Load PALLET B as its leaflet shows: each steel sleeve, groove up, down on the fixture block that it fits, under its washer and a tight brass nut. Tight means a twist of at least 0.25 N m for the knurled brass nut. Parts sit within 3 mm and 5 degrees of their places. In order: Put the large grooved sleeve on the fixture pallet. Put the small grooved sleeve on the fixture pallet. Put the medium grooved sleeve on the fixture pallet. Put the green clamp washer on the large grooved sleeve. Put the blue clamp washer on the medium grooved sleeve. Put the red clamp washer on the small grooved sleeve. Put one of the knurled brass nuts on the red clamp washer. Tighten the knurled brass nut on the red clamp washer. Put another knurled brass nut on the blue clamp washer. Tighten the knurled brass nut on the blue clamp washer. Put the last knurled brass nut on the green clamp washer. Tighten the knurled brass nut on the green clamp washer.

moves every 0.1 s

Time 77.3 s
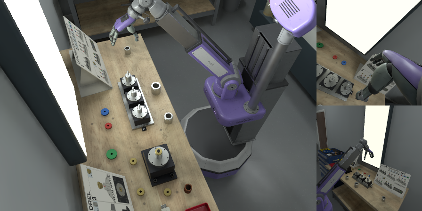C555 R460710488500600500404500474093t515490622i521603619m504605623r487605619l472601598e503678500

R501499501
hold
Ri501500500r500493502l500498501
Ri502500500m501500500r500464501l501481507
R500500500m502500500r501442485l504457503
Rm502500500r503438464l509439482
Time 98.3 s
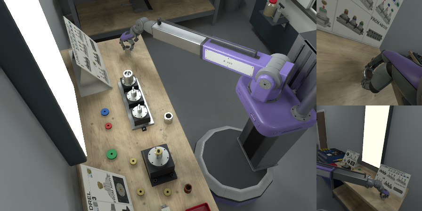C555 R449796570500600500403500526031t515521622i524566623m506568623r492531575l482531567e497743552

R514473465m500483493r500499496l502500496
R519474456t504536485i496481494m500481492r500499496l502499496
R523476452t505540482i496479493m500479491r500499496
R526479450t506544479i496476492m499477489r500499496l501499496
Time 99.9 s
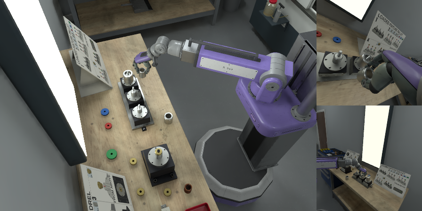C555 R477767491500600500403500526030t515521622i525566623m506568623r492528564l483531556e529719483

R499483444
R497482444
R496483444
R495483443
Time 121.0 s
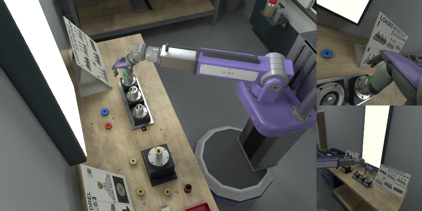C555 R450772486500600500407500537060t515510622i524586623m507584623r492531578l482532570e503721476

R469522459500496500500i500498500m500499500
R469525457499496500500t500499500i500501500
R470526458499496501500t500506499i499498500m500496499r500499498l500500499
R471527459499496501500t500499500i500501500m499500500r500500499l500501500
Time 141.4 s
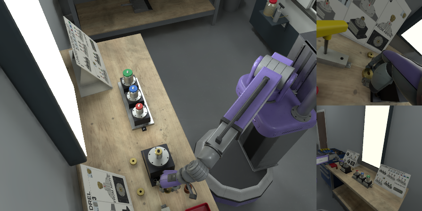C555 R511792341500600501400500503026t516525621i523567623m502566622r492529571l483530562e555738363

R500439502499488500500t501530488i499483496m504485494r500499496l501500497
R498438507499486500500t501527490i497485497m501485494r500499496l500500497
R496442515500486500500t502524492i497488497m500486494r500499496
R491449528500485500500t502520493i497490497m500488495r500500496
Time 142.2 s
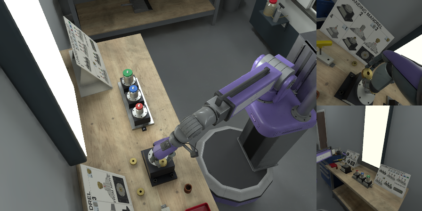C555 R505757360500600500406500465028t514524621i524567623m506568623r492529564l483531557e549710389

R480500560500486501500t504532487i497483495m499482492
R480502559500486501500
R481503559500486500500t504530488m500483493
R481502560500485500500i497484496
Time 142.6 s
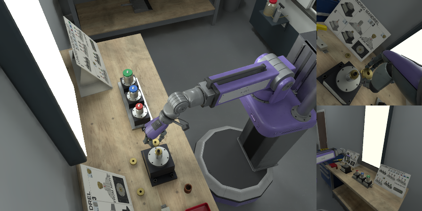C555 R497758383500600500415500448027t514525622i524567623m505567623r492529564l483531556e541711411

R481503560501485500500
R480503560501485500500
R480503559501485500500t503528489i497485496m501485494
R480502559500485500500t503527490
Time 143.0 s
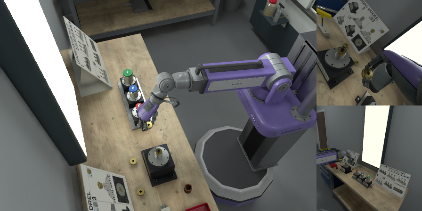C555 R489759403500600500426500433027t515525622i524567623m505567623r492529564l483531556e531712432

R481503559501486500500t503526491i498486496m501486495
R481504559501486500500t503525492i498487497m500487495
R481506558501487500500t503524492
R482509554500489500500
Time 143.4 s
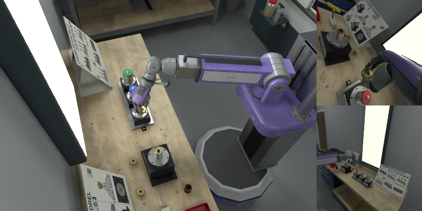C555 R481761428500600500442500419028t515524622i524567623m506568623r492529564l483531556e519713453

R485512546500491500500i497488497
R491514530501494500500
R496515515501496500500
R499509505
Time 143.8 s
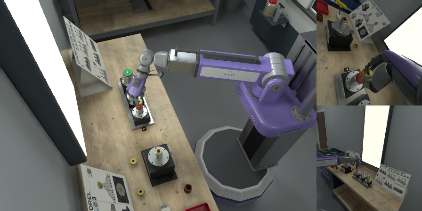C555 R476767441500600500450500413028t515524622i524567623m506568623r492529564l483531556e512718464

R500503502
Rt503525491i498486496
R501499500
hold
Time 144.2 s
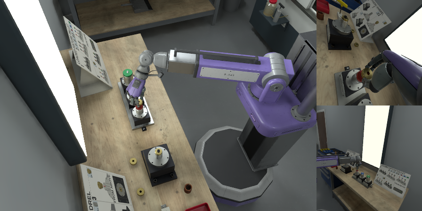C555 R476768442500600500450500413028t515524622i524567623m506568623r492529564l483531556e512719465

Rt503527490i497485496m500485494
R501499500t503529489m500484494
Ri497484496
R501499499
Rm500484493
R501499500
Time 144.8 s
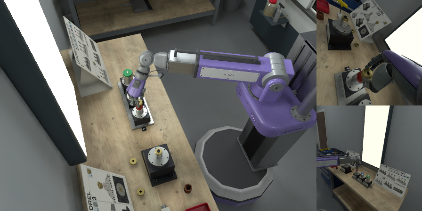C555 R476768441500600500450500413027t515524622i524567623m506567623r492529564l483531556e512719464

Rt503528490i498485496m500485494
hold
R501500501t503526490i497486496m500486494
R501502502t503525491
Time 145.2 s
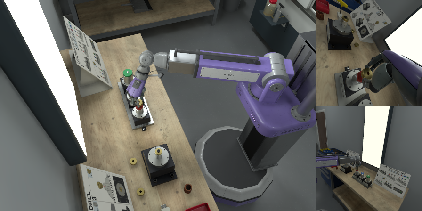C555 R476768441500600500450500413027t515524622i525566623m506567623r492529564l483531556e512719465

R501504502i497487497m500487495
R500505501t503526491m500486495
R500504500500512500500t503527490i498486496m500486494
R501502501500533500500
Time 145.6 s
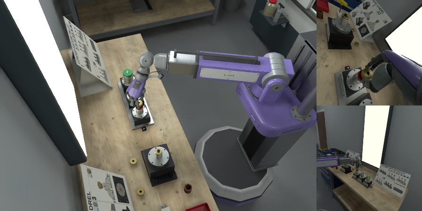C555 R476770442500600500447500415028t515524622i524567623m506568623r492529564l483531556e513720464

R501500501500552500500t503526491
R501500501500560500500
R501499501500562501500t505528489i497484496m499483494
R501499501500562501500t505530488i497483495m499483493
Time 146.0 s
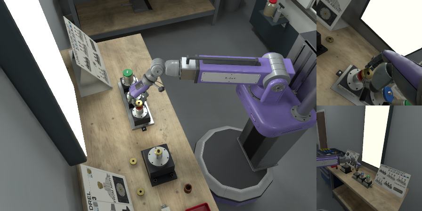C555 R476771442501600500407501464027t514525622i525567623m506568623r492529564l483531556e526720453

R501500501501562501500m500482493
R501500501501562500500m500482493
R501499501501563500500
R501499501501562500500
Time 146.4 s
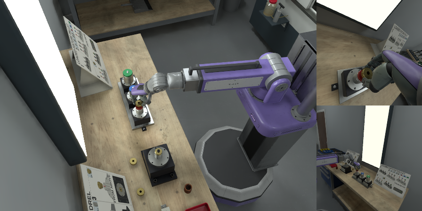C555 R476771442501600499416501554027t515525622i525567623m506568623r492529564l483531556e526720435

R501500501501563500500t502516495i498491498m500491497
R502500502501564499500t499500500i500501500m501500500r500499500
R502500501501563499500t499500500m501501500r500499500
R501500501501562499500t499500500i500501500m501501500r500500499
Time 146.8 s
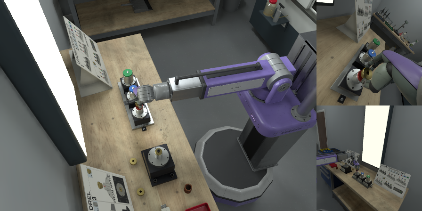C555 R476771442499600499483501599031t514523622i525569623m506569623r492528564l483531557e510720422

R501499501501540499500t501501500r500501500
R500499502500501499500m500501500
R500499502500465499500t502498499i500503500m500504500
R500499501500446499500t501497499i499505500m499506500r500500503l500500505
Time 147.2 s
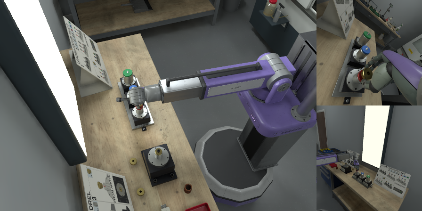C555 R476771442500600499497501600034t515521622i525569623m507571623r492529565l483531557e505721421

R500499500500439500500i499505500m500505500
R501498500500437501500t500499500m500502500r499501509l500500506
R501498500500437501500l500501508
R501498500500437501500t500501501r499501506l500501505
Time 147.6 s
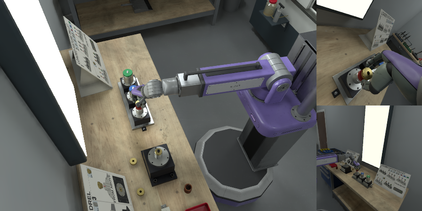C555 R476771442502600500425501566040t515519621i524574623m506575623r491530573l482531564e523721431

R500499500500438501500r500501503l500502504
R501499500499438502500i499501500r500501503l500501502
R500499501499438501500l500501502
R500498501498437501500l500500502
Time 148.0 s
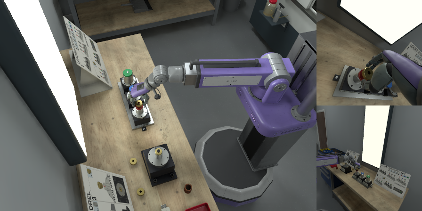C555 R476771442501600501401502489040t515520622i524575623m506575623r491531577l482533568e528721448

R500498501498436501500l500500503
R500498501498437501500
R500499501499438500500
R500499500499437500500
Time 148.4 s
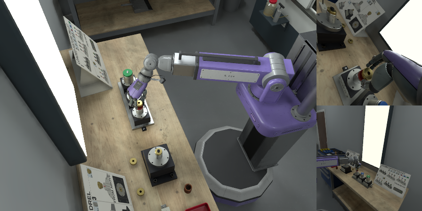C555 R476771441500600501441501419040t515520622i523575623m506575623r491531578l482532570e515721463

R501499500499437499500
R501498501499437499500
R501498501499440499500t500504500i500498500m500496500
R501499501499444499500t500505500i500496500m500495500
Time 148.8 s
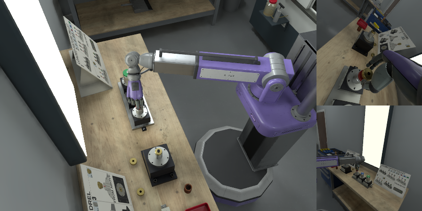C555 R476771442499600501520501402039t515521622i523575623m506574623r491531578l482532570e493720465

R501499501500458498500t500505500m500495500
R500499500500477498500t499500500i500496500m500496500
Ri500496500
Rt500515496i500495499m500494498r500500498l501500499
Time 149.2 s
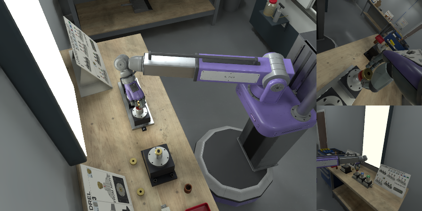C555 R477771442500600500555500417033t516521623i523570623m506569623r491531578l482532570e483721461

Rt502526491i499491498m499489496r500499496l501499496
R501499500500504500500t502518495i500496499m499494498l502499496
R501498500500523500500t502518495m500493498r500499496l502499496
R501498499500544500500t502519494i499495499m500492497r500499496l502500496
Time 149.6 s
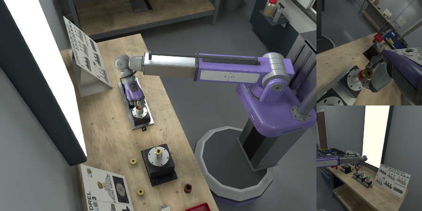C555 R476771442500600500547500412029t516524622i524568622m506568623r491530575l483531565e485721463

R501498499500558501500t502521493i499493498m500491496r500499496l501499496
R501498499499561501500t502523492i499492498m500490496r500499496l501499496
R500498500499563501500t502525491i499491498m500489496r500499496l500499496
R500498500499563501500t503527490i498490498m499487495r500499496
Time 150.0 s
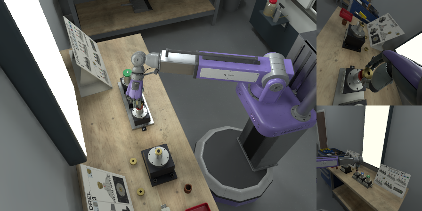C555 R476771442501600500470501405029t516524622i524568622m507569622r492529571l484530560e505721466

R500498500500563501500r500499496
R500498500500563501500r500500496l500501498
R500498501500564501500t502525491m500488496r500500496
R500498501501563501500t501523492
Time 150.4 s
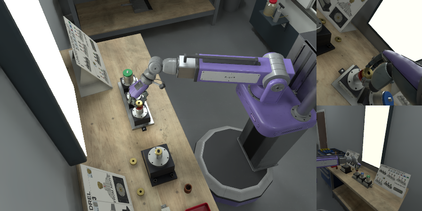C555 R476771442502600499409501459028t517525622i523569622m505569622r492529567l483531557e524721456

R500498501501562501500t501522492i499490498m501489496r500500497
R500498501501562501500t500521493r500500497
R500498502501563501500t500520493i499491498m500490496
R500498502501563501500t500519494
